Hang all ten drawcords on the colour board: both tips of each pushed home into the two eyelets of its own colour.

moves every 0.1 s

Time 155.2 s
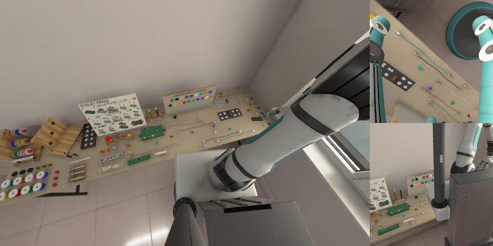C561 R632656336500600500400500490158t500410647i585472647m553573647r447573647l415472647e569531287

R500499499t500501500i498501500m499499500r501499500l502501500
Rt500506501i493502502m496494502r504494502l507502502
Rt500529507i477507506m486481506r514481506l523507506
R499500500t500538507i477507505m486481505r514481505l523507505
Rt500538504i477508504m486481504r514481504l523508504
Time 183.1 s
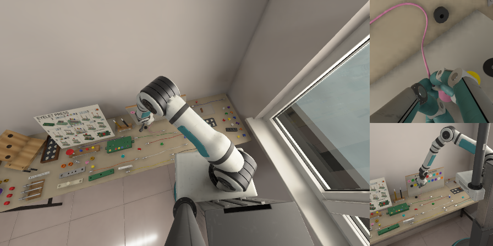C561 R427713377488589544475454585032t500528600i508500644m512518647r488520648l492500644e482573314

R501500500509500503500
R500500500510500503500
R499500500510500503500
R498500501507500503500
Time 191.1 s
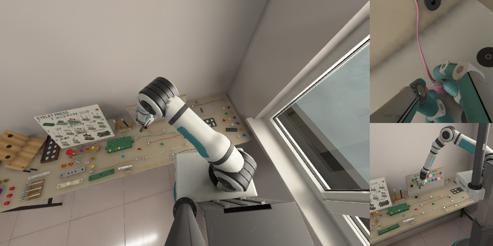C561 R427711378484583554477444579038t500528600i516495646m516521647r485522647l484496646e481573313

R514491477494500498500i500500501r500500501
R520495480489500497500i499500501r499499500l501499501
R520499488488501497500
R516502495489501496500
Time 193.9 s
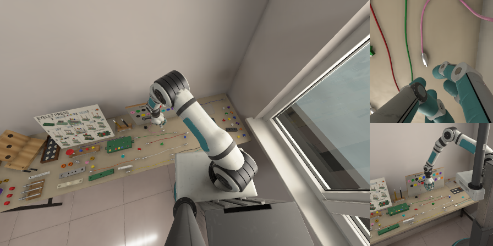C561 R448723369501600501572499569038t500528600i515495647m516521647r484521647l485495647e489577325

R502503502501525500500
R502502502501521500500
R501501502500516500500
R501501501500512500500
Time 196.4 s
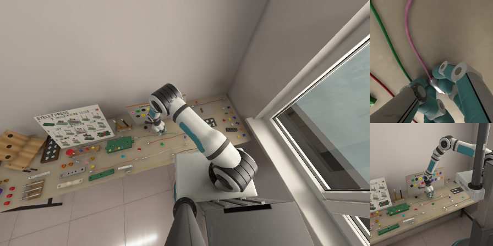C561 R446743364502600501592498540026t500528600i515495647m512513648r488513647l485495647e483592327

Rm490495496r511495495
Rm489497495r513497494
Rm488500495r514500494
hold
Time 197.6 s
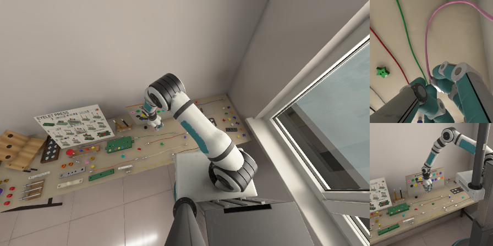C561 R443720364504600503584495553024t500528600i515495647m512512647r490512646l485495647e486575321

R483462504503477496500
R482464504503476497500
R481464503503475498500
R479464503503475498500
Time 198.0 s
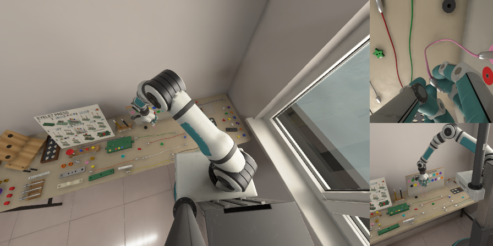C561 R435704366506599510559489580024t500528600i515495647m512512647r490512646l485495647e486568315

R477465502502475499500
R475467500501475500500
R473469499500476500500
R471470498498477500500
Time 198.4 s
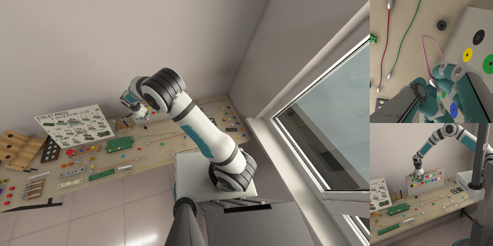C561 R423690367503599513525486596024t500528600i515495647m512512647r490512646l485495647e486564311

R470471498497477500500
R469473499498477500500
R471475500498478500500
R475478501498481500500
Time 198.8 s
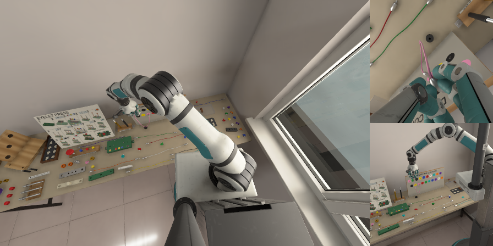C561 R409678367499600510491490599024t500528600i515495647m512512647r490512646l485495647e484565310

R480482504499484500500
R487487506501488500500
R492491507502492501500
R497495504
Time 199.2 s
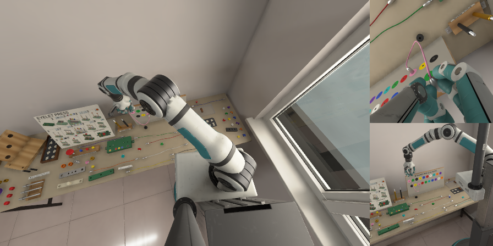C561 R402673369497599510472490596024t500528600i515495647m512512647r490512646l485495647e482569310

hold
hold
hold
hold
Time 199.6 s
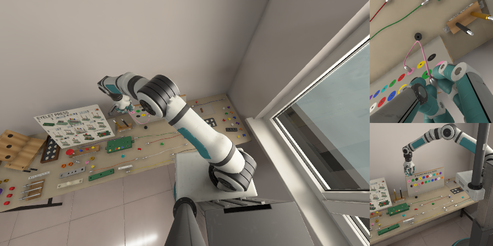C561 R402672370497599510472489595024t500528600i515495647m512512647r490512646l485495647e482569310

hold
hold
hold
R499500509498500499500
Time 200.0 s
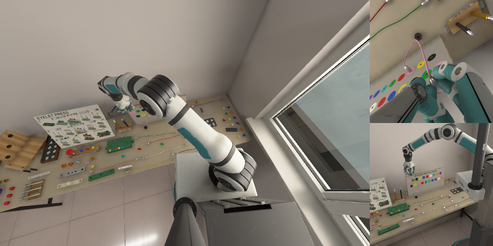C561 R402672370497599510472489595024t500528600i515495647m512512647r490512646l485495647e482569310

R496502518496500499500
R495507522496500499500
R496509519497500499500
R498510510498500499500
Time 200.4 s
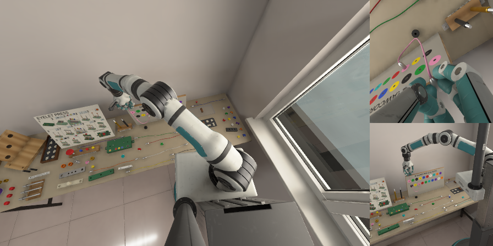C561 R400675378499600504472495596024t500528600i515495647m512512647r490512646l485495647e479582316

R500508502
R502504499
hold
R502499499
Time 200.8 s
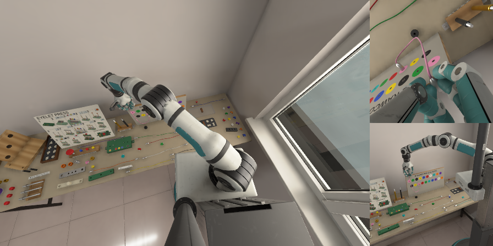C561 R399678379499600504472496596024t500528600i515495647m512512647r490512646l485495647e478585318

hold
hold
hold
Rm506508500r494508500
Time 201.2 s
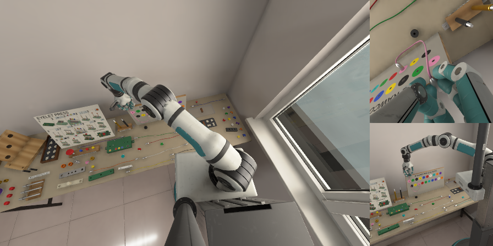C561 R399678379499600504472496596024t500528600i515495647m512512647r490512646l485495647e478585318

hold
Rm506508499r494508499
Rm505507500r494508500
Rm501503500r498504501
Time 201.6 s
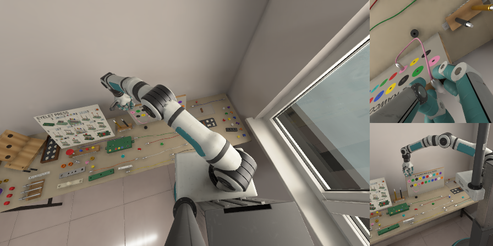C561 R399678379499600504472496596038t500528600i515495647m518520646r484520645l485495647e478585318

Rm498501501r500501502
hold
hold
hold
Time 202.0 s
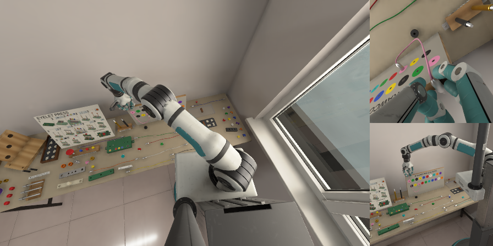C561 R399678379499600504472496596039t500528600i515495647m516522647r484522647l485495647e478585318

hold
hold
hold
hold
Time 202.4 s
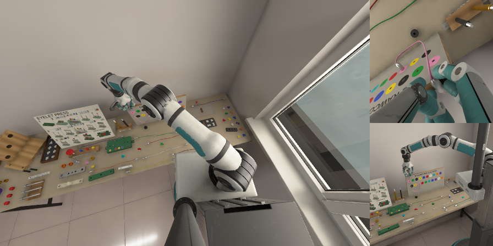C561 R399678379499600504472496596038t500528600i515495647m516521647r484521647l485495647e478585318

hold
hold
hold
hold
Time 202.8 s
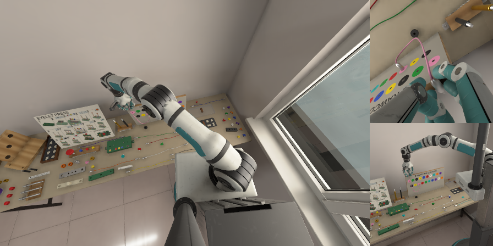C561 R399678379499600504472496596038t500528600i515495647m516521647r484521647l485495647e478585318

hold
hold
R502499498503500501500
R502500497506500502500
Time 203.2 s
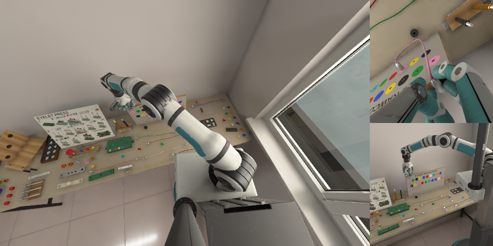C561 R399678379499600505472494596038t500528600i515495647m516521647r484521647l485495647e478584317

R502500496508500503500
R502500497509500503500
R502500497510499503500
R502501497510499503500
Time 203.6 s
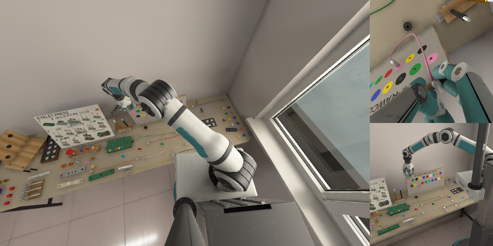C561 R399679379494598518472481594038t500528600i515495647m516521647r484521647l485495647e480575313

R502501498509500502500
R501500498508501502500
R501500498
hold
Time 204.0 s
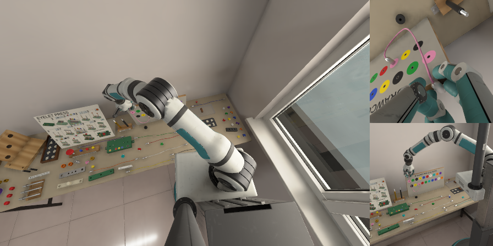C561 R399680378492595529473470592038t500528600i515495647m516521647r484521647l485495647e480571310

hold
hold
Ri489503498m496495500r504495500l511504498
Ri485505493l515505493
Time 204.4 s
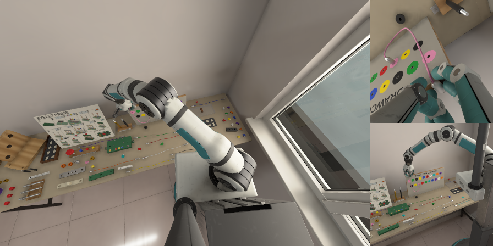C561 R399680378492595529473470592035t500528600i511497646m514519647r485519647l489496646e480571310

Ri484505492l516505492
Ri489503493l511504492
Rm497497499r503497499l518504487
Rm496496497r504497498l519504486
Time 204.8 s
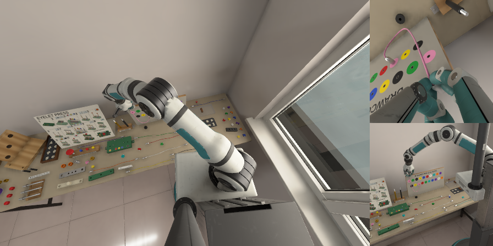C561 R399679379492595529473470592031t500528600i508499645m513517648r487517647l492499644e480571310

Ri486502491m495495496r505496497
Ri481502487m495495496r505496497
Ri480501486m494496496r506496496
Ri480500486m494497497
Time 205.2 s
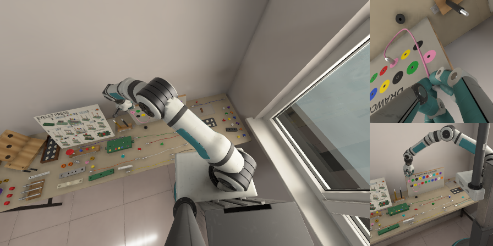C561 R399680378492595529473470592029t500528600i508499644m512515646r488516646l492499644e480571310

hold
hold
hold
R502493496501500500500
R503489491503500501500
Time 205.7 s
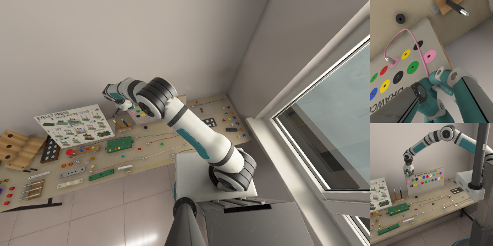C561 R400679378492595529473470591029t500528600i507499644m512515646r488516646l492499644e481570310

R507490480506499502500
R510496471508500502500
R510506469509500502500
R508518474509500502500
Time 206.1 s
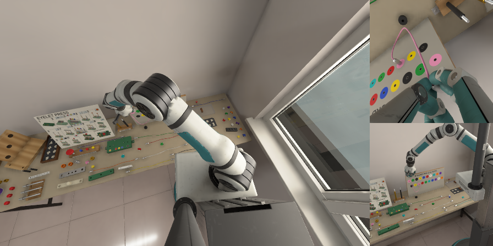C561 R403678368489591539474459587029t500528600i507499644m512515646r488516646l492499644e483561303

R504529486
R501535497502500501500
R501533503
R501527504
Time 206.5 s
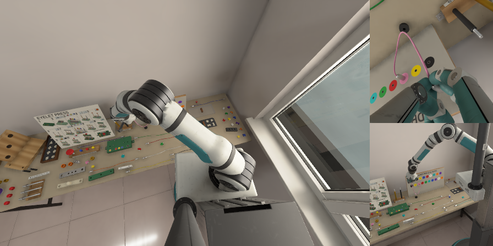C561 R403692365487589544475454585029t500528600i507499644m512515646r488516646l492499644e479567303

R499517507
R499508509
R499501506
R501499501
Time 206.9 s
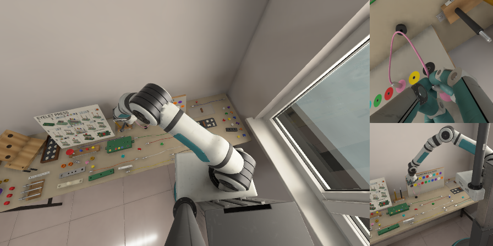C561 R402697369487589544475454585029t500528600i507499644m512515646r488516646l492499644e477572305

R501498499
hold
hold
hold
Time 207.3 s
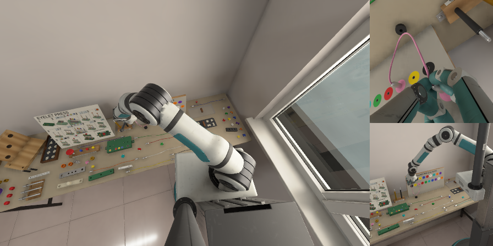C561 R402697369487589544475454585029t500528600i507499644m512515646r488516646l492499644e477572305

hold
hold
R499500501502500501500
R497500503504500502500
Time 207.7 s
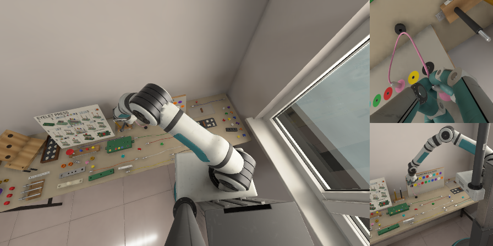C561 R402697369487588545475453585029t500528600i507499644m512515646r488516646l493499644e476572305

R497500503504500501500
R499499503
R500499503
R501499503
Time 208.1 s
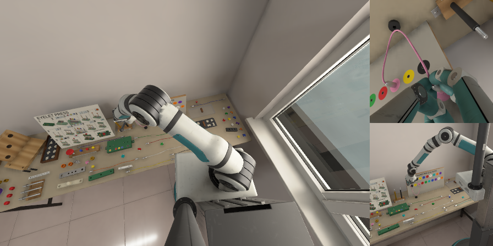C561 R401697371486587548475450583029t500528600i507499644m512515646r488516646l493499644e476574305

R501499502
R501498502
R501496504
R501495505
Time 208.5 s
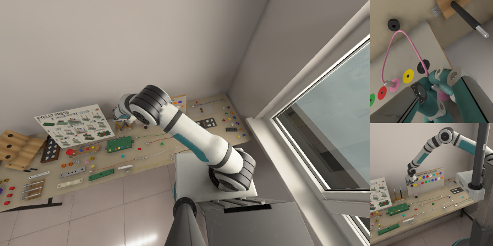C561 R401698372486587548475450583027t500528600i507497644m512513645r488515645l492497645e476574306

R501495506501500501500
R500496506502500501500
R499497506504500501500m499506503r499503503
R499498506504500502500m499511505r498506504
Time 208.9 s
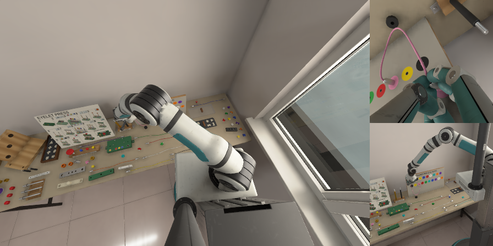C561 R401697374486585550476448582026t500528600i507494645m512512645r489514645l492494645e476574306

R499498505503500502500i481506486m498515505r498509505
Rm497515504r499506503l518510486
Ri482507486m496510501r500499499
Rm495500499r501496498l518511487
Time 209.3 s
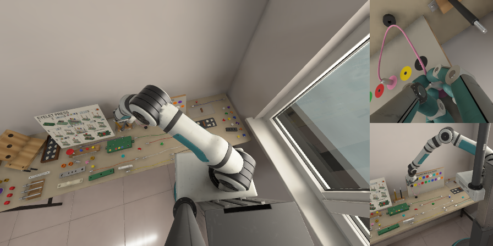C561 R401697374484584552476446581038t500528600i507494645m513525650r487521649l492494645e476574306

hold
hold
Rm509498498r497503499
Rm515500498
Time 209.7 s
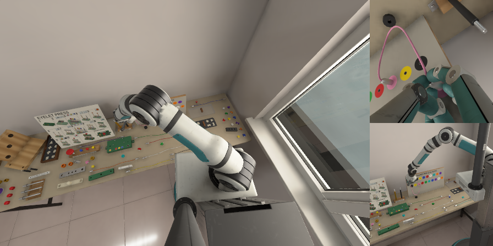C561 R401697374484584552476446581036t500528600i507494644m514524649r487518647l492494645e476574306

Rm518499498
Rm503499498
Rm493498499
Rm489499499
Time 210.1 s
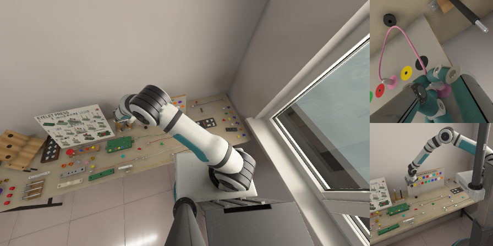C561 R401697374485584552476446581042t500528600i507494644m524522647r485521647l492494645e476574306

hold
hold
hold
hold
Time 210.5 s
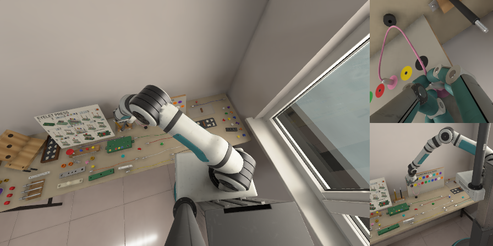C561 R401697374485584552476446581038t500528600i507494644m517522647r485521647l492494645e476574306

hold
hold
R498496507
R498496509
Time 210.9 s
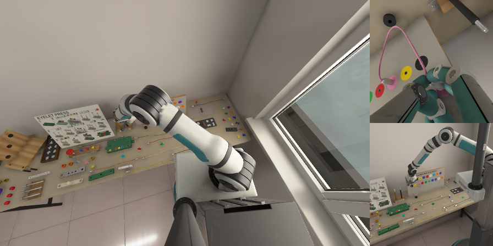C561 R401697374485584552476446581038t500528600i507493644m517522646r485521647l492493645e475574306

R497496510
R497496511m498502501r499502500
R498498510m497509503r500509502
R499500509m497517505r501517503
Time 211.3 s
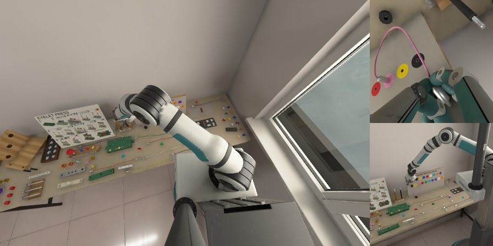C561 R400696376484584553476445580030t500528600i508500644m515513644r483513644l493500644e475575307

R499501509m498524506r501525505
R499501510m500528506r501526505
Rm500527505r500528506
R499498513
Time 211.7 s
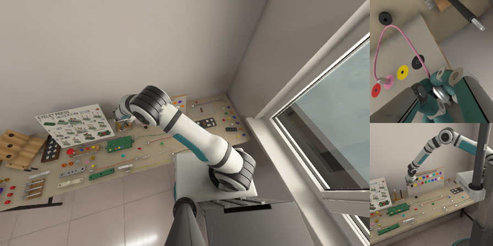C561 R399697376484583553477444580036t500528600i508500644m515519647r481518647l493500644e475575308

R499497513
hold
Rm502504499r506505499
Rm503505498r510507498
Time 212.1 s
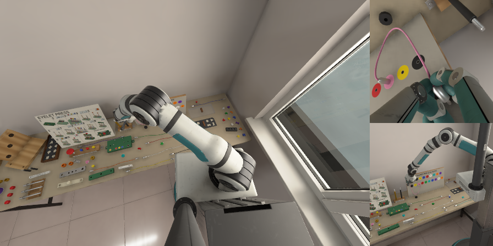C561 R400697376484583553477444580035t500528600i508500644m515518647r482517647l493500644e475575308

Rm503509498r512510497
Rm500517502r507517501
R499499505m499525506r502524505
R501498497500500500500m500526507r500527507
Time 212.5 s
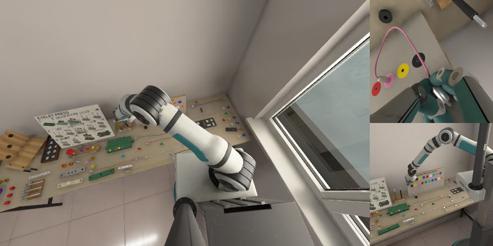C561 R400697376484583553477444580031t500528600i508500644m516515642r486515643l493500644e475575307

R502497495
R502495499m500501503r497501502
Rm500493502r495493500
Rm500488501r493487499
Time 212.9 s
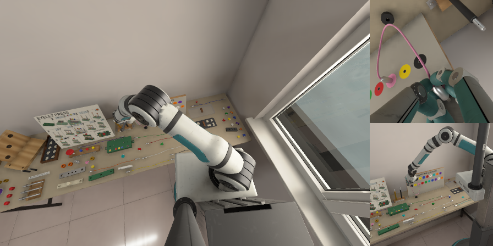C561 R401696373484583554477444579039t500528600i508500644m516523648r485523647l493500644e476573305

Rm500489499r493489499
Rm500496498r499497499
Ri500498498m499503499r504504500l498497501
Ri509497501m500507500r505507501l492494503
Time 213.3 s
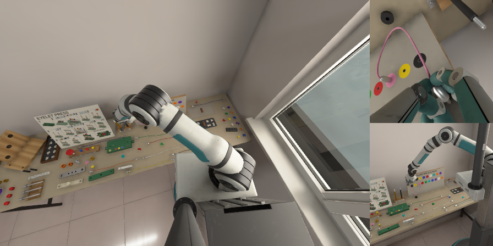C561 R401696374484583553477444580034t500528600i508500644m515515647r481516646l493500644e476573305

Ri509497500m500506500r503505500l492495503
Ri508497502r501503500
Ri503498503
Ri500498502
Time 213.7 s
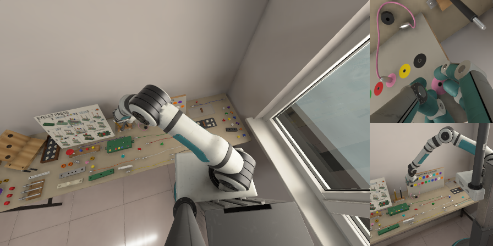C561 R401696374484583553477444580037t500528600i517496645m515521647r484521646l485495647e476573305

hold
hold
R501499499
hold
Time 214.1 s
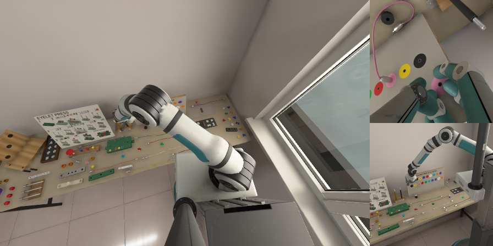C561 R401696374484583553477444580037t500528600i516495646m515521647r484521647l485495647e476573305

hold
hold
hold
hold
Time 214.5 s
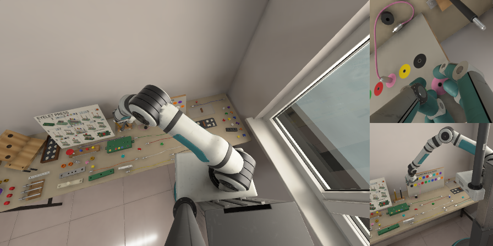C561 R401696374484583553477444580037t500528600i516495646m515521647r484521647l485495647e476573305

hold
hold
hold
hold
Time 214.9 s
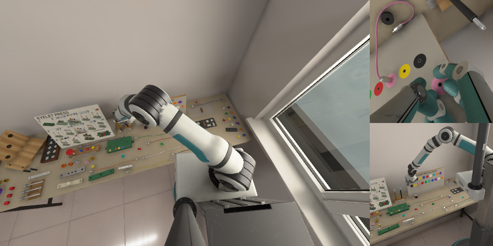C561 R401696374484583553477444580037t500528600i516495646m515521646r484521647l485495647e476573305

hold
hold
R504494489
R507492480
